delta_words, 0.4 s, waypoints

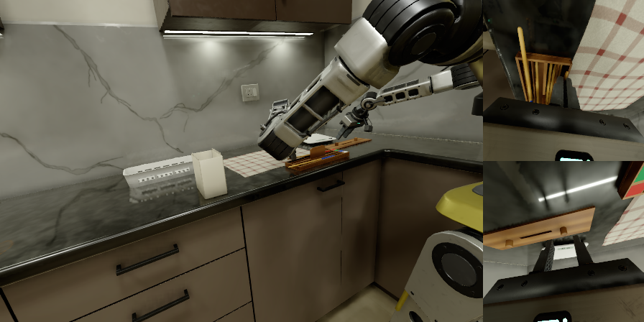R 464 231 1066, -29 76 58, -90 -1 -44, 37. L 180 250 872, 20 94 28, -45 -17 88, 4. Camera 1139, -3 27 96, 99 11 0

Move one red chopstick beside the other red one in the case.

L right 1 down 2 away 1 tipaway 0 open 11
